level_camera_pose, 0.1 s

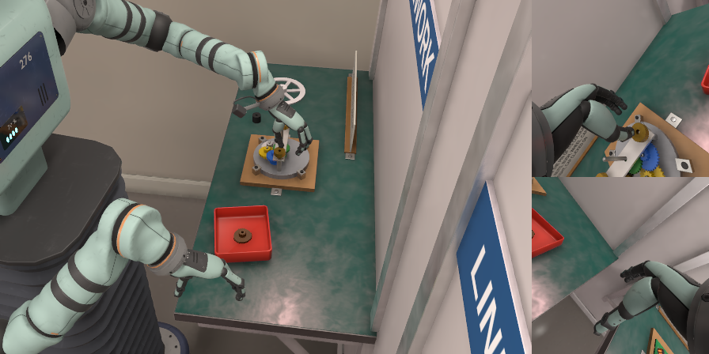R -89 765 513, 0 100 0, 100 0 3, 81, tips 13 -10 103, 18 89 104, 3 90 105. L 61 822 941, 0 100 0, -94 0 33, 31, tips 9 -18 104, 20 -61 105, 5 -61 105. Base. Camera 928, 0 70 72, 100 -1 0
R478691378500600500600500503081t500500500i500500500m500500500 L515705485500600500406500533031t500500500i500500500m500500500 B500500500

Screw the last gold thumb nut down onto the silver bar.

R477691378500600500600500503081 L510706487500600500406500533028t505498500
